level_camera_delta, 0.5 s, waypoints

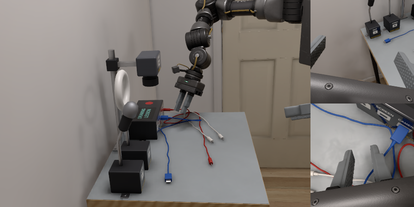R 63 489 1239, -42 85 -31, -60 -1 80, 27. L 275 296 683, -91 25 34, 42 42 81, 110. Camera 578, -2 35 94, 100 7 0

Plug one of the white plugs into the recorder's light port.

R580500460504404496500 L500500499500500500500
